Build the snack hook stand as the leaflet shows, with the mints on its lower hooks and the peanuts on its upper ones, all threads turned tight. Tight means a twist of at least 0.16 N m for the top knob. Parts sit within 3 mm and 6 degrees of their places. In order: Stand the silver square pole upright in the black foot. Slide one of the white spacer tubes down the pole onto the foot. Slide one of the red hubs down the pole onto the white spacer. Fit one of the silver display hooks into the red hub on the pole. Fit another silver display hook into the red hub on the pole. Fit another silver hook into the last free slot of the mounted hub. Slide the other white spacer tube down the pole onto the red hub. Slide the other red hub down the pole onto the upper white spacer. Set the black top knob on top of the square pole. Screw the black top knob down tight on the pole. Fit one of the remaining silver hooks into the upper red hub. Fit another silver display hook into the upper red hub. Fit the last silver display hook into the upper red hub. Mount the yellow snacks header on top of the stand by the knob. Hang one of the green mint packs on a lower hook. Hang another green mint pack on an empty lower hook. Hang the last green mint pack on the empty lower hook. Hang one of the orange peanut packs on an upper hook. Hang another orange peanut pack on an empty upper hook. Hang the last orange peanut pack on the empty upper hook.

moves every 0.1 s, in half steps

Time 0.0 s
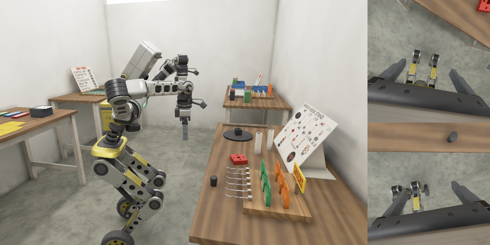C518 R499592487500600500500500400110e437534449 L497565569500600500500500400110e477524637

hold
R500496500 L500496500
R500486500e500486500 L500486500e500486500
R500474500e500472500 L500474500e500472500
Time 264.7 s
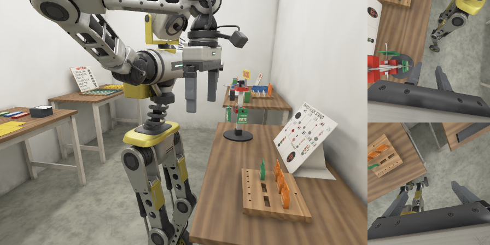C518 R508531376500600500453500412110e436472373 L545545598486590458405499531035e485491599

L524490415503534497500
L527510418501536499500
L526528422500536500500
L523538425500534500500
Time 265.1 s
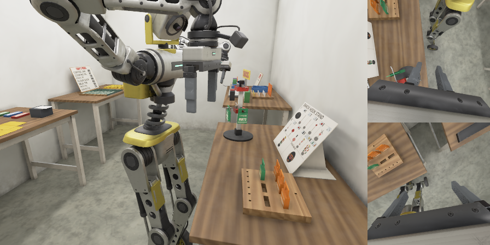C518 R508531376500600500453500412110e436472373 L550546580476591465417499556035e492491601

L519548429497534500500
L513556432497536500500
L505566435497536503500
L498572436497534503500
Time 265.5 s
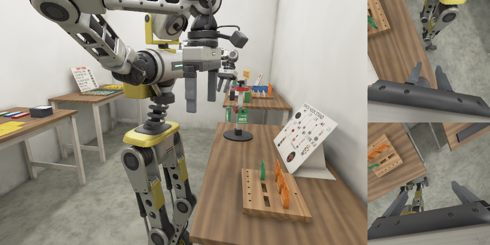C518 R508531376500600500453500412110e436472373 L553556566468590471432500574035e505495603

L488576441496530504500
L478578445496528504500
L470578448496522504500
L461574454496514504500
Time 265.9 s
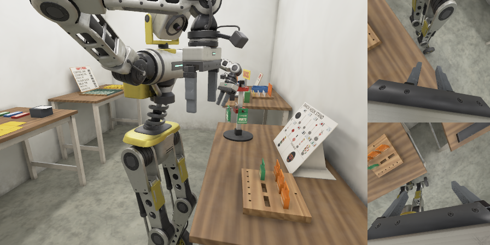C518 R508531376500600500453500412110e436472373 L549576552458588477452500588035e518500603

L463560464497506503500
L470542476497500503500
L483520489
L494506497500500500500
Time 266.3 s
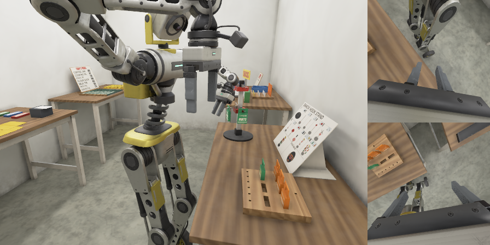C518 R508531376500600500453500412110e436472373 L542585547455586477454500589035e522501602

hold
hold
B500500501
B500500510
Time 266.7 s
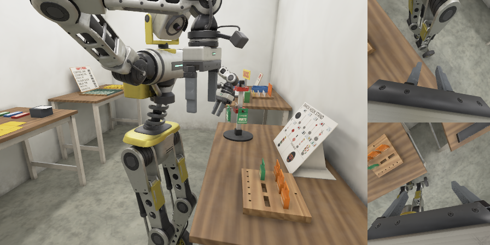C518 R508531376500600500453500412110e436472372 L542585547455586477454500589035e522501602

B500500525
R501500501 B500500541
B500500554
R501500501 L499500501 B500500563
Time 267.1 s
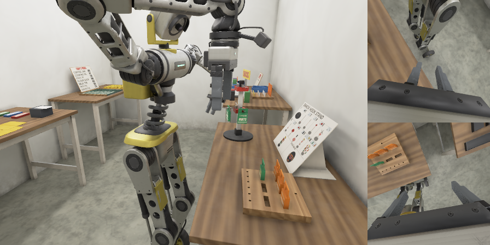C518 R523531383500600500465500406110e449472370 L533585556459586471443500582035e509501608

L499500501 B500500566
B500500563
B500500554
B500500542
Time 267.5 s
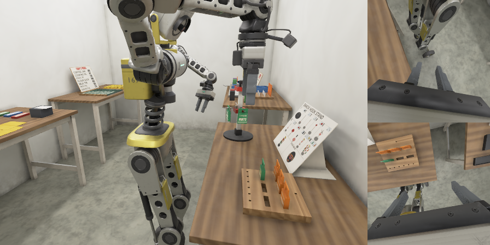C518 R539531393500600500481500402110e472472368 L521585566464586465430500571035e485501613

B500500526
L501500499 B498500509
R499500499 B488500500
R497500497 B473500498
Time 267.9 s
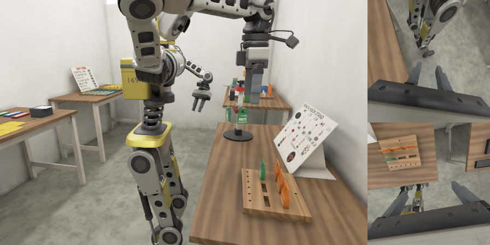C518 R541531396499600500485500401110e475472369 L515586568465586463427500568035e478501614

B458500498
B450500499
B450500499
B457500499
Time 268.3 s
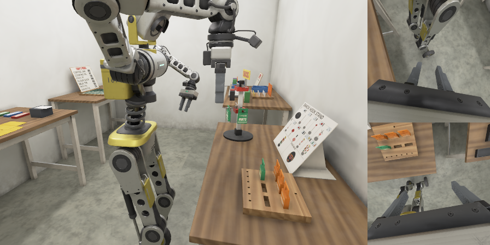C518 R519530399500600500485500401110e455472371 L494585571466586463427500569035e459501617

B471500499
B488500499
B500500493
B503500482
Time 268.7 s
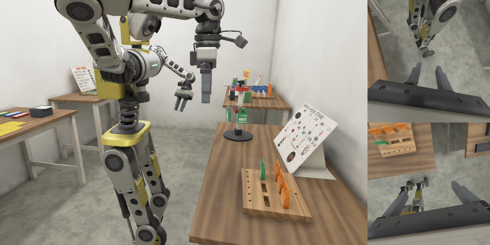C518 R513531399500600500483500401110e446472372 L491586571465586464428500570035e452501618

B501500468
R496498499 L499498499 B500500455
B500500444
L504500499 B500500436
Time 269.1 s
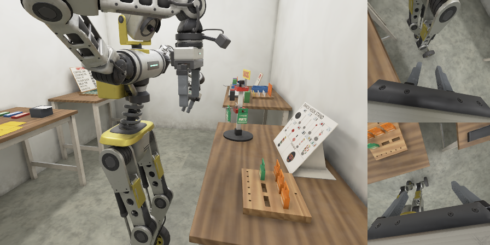C518 R499531389500600500469500405110e431473372 L502585563460586469439500579035e469501615

R499500499 B499500430
R497500500 B499500427
B500500426
B500500427
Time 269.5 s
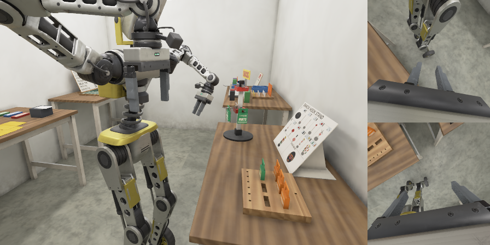C518 R474531379500600500449500414110e405473377 L516585547454586479458500591035e495501606

B500500430
B500500437
B500500446
B500500457
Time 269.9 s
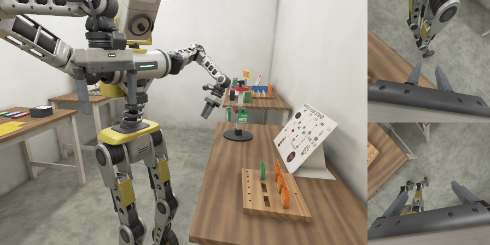C518 R453531374500600500434500425110e384473386 L525585533451586488475500597035e516501593

B500500469
R501500501 L499500501 B500500482
hold
R503500500
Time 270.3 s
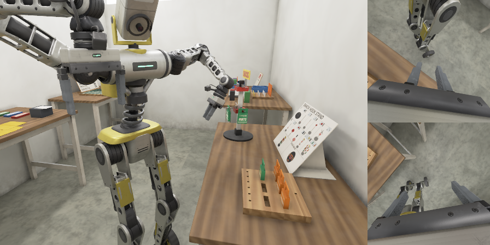C518 R448531374500600500431500428110e377473390 L527585529451586490480500598035e523501588

hold
hold
L499500501
hold
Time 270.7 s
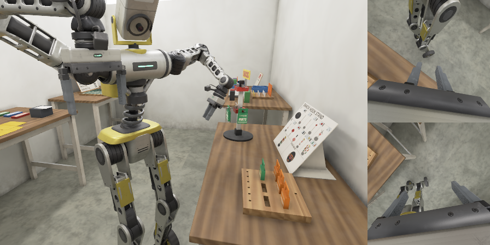C518 R448531374500600500431500428110e378472390 L527585529451586490480500598035e522501588

hold
L501502493500492500500
L503502486500484497500
L505504477501474496500
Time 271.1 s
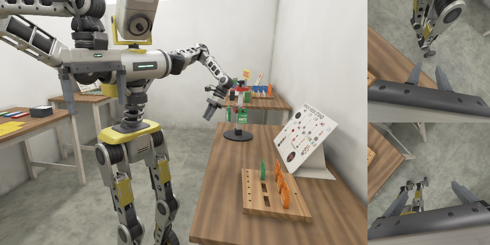C518 R448531374500600500431500428110e378472390 L527586527453587486472500596035e522501588

L508506472501466496500
L509508470501462496500
L511508472501462496500
L511508474503462497500
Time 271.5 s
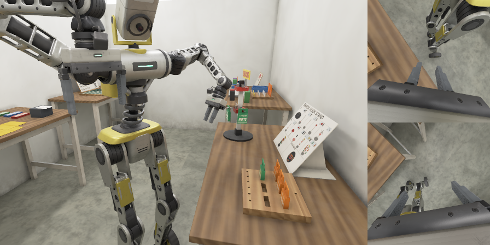C518 R448531374500600500431500428110e378472390 L529587521461589475446500584035e522500588

L512508476503462497500
L512508476503464497500
L512508476503464497500
L514508477503462497500
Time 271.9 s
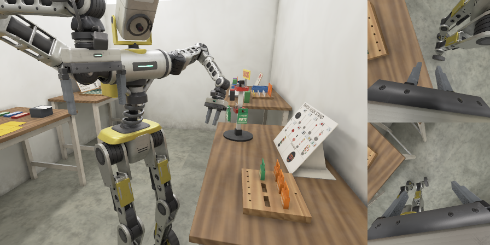C518 R448531374500600500431500428110e378472390 L532589515471590467425500566035e522500588

L515508479501462499500
L517508480501462499500
L517508480501462499500
L518508479501462499500e506506500
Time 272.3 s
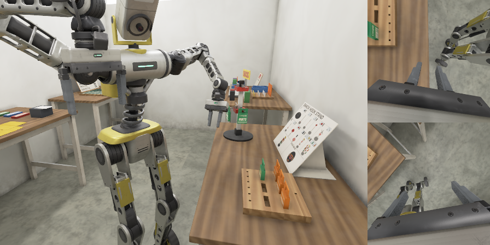C518 R448531374500600500431500428110e378472390 L535591512481591462411500545035e523500587

L517508480503462500500e507510498
L520506480503462500500
L520506483503462500500
L521504481501462499500
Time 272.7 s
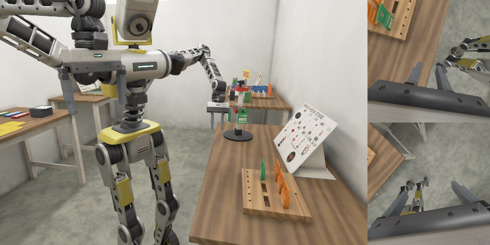C518 R448531374500600500431500428110e378473390 L540593507494592460401500514035e525502587

L521504481501462499500
L521504481503462500500
L521504481501462501500
L521504481500462500500
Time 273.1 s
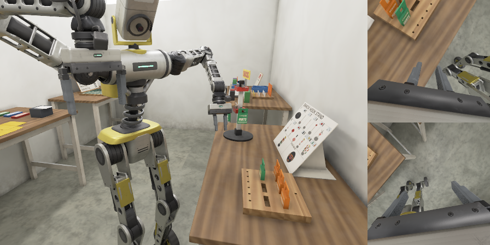C518 R448531374500600500431500428110e378473390 L544593503504592461401500490035e529505585

L522504483503462500500
L522502483501462501500
L524500481500460500500
L524502481501460501500
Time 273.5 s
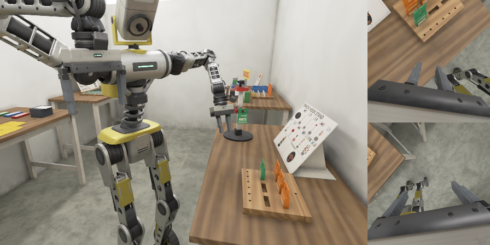C518 R448531374500600500431500428110e378473390 L549594499516592465409500459035e533509582

L524500481501462501500
L524500481500462500500
L524500481500462500500
L525498480500462500500
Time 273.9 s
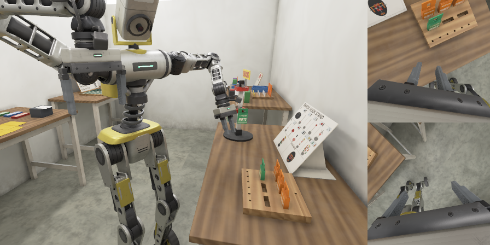C518 R448531374500600500431500428110e378473390 L554594494525593471424500435035e539514577

L525498480500462500500
L524498478501462501500
L524498478501462501500
L525498477500462500500
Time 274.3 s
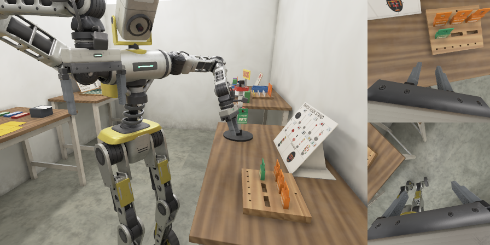C518 R448531374500600500431500428110e378473390 L560593490531593480446500416035e545518570

L525498477500462500500e531512457
L525496477500462500500e528514454
L525496477500462500500e525514460
L522500477500462500500
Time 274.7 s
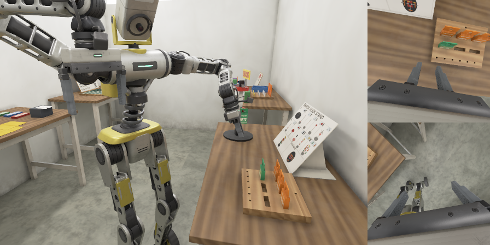C518 R448531374500600500431500428110e378472390 L565593485536593490473500404035e551522561

L524496476500464497500
L522498474501464499500
L522498474500462500500
L522500474499462499500
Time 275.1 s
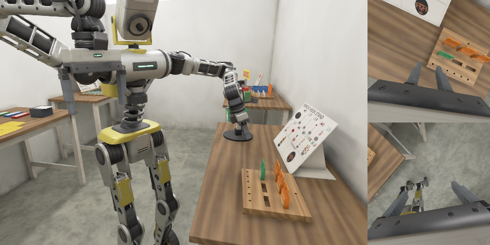C518 R448531374500600500431500428110e378472390 L570592479538592501501500400035e556525550

L522500474500462497500
L521502473501462499500
L519502471501464499500
L519502471500464497500e509508448
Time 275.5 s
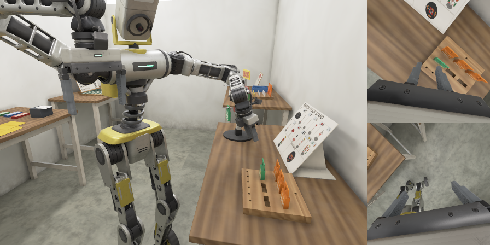C518 R448531374500600500431500428110e378472390 L575593473537592512529501404035e559529539

L518504473500462497500e508506446
L517508471501462499500
L515512470501464499500
L515512470500464497500
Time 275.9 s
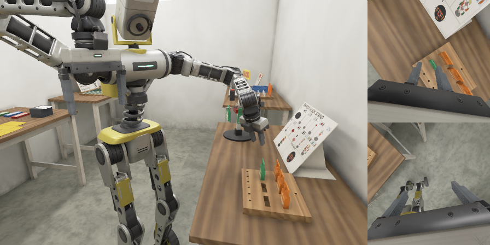C518 R448531374500600500431500428110e378472390 L578595467534591523555501416035e559531527

L514514472501462496500
L511518472503462497500
L508522472503464497500
L507526473503464497500
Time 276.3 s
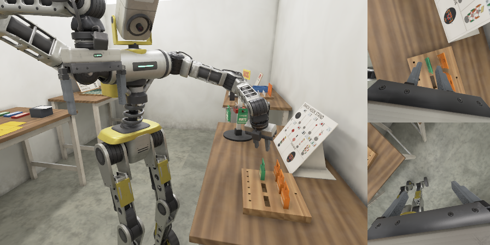C518 R448531374500600500431500428110e378472390 L581599460528590534576501435035e558535514

L505528472503464497500
L505532472504464496500
L504538473504464496500
L500542475506464497500
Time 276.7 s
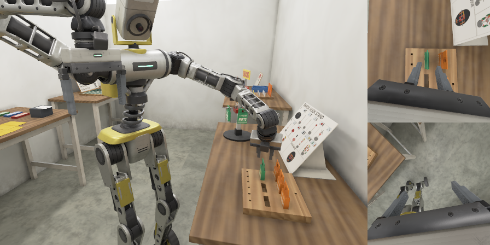C518 R448531374500600500431500428110e378472390 L581606454519588543591500459035e553540500

L498542476506466497500
L498536482503474497500
L497526489501482499500
L499512496501490499500
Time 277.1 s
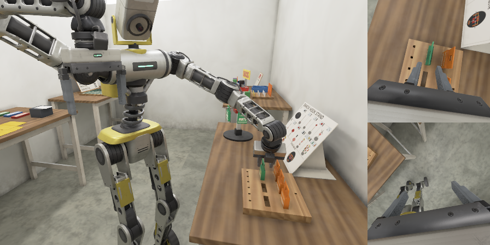C518 R448531374500600500431500428110e378472390 L580613451511587548597501476035e545543487

hold
hold
hold
hold
L504520513
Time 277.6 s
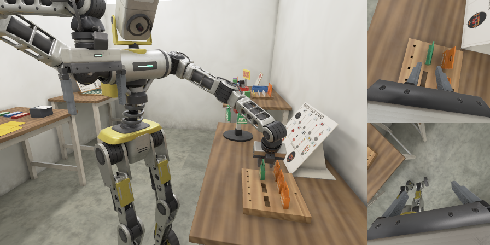C518 R448531374500600500431500428110e378472390 L581613451512587549597500477035e544543486

L506538525
L507542530
L507536524
L505530518
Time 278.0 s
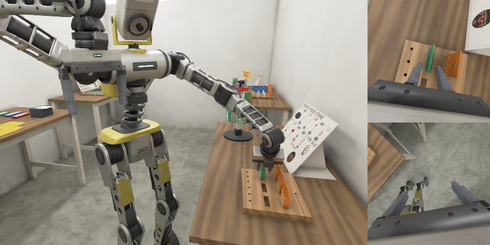C518 R448531374500600500431500428110e378472390 L582621456512587549597500477035e544546488

L503524514
L502516507
L501508504
hold
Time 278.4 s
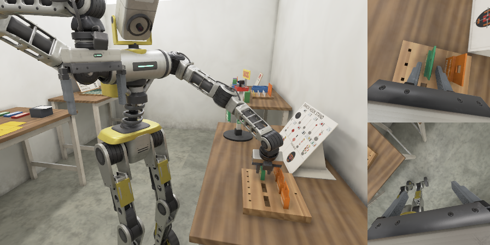C518 R448531374500600500431500428110e378472390 L583625458512587549597500477035e543548489

hold
L500500500
L500500500500500500497
hold
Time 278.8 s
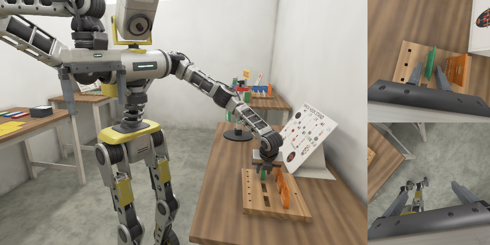C518 R448531374500600500431500428110e378472390 L583625459512587549597500477033e543548489

L500500500500500500497
hold
L500500500500500500497
hold
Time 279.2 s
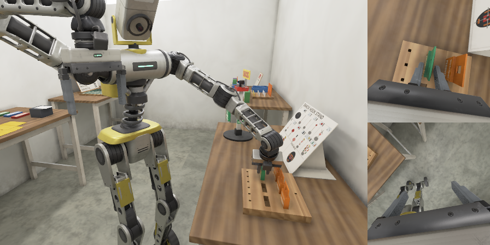C518 R448531374500600500431500428110e378472390 L583625459512587549597500477027e543548489

L500500500500500500497
hold
L500500500500500500497
hold
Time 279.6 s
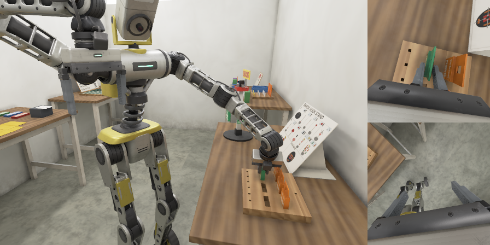C518 R448531374500600500431500428110e378472390 L583625459512587549597500477021e543548489

L500500500500500500497
hold
L500500500500500500497
hold
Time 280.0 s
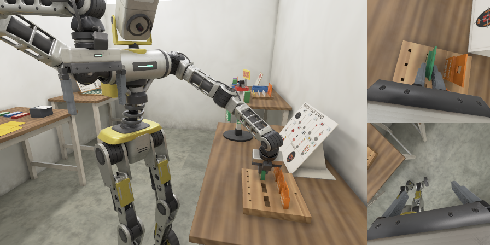C518 R448531374500600500431500428110e378472390 L583625459512587549597500477015e543548489

L500500500500500500497
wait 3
L500486500
L500472500e519482515
L500456500
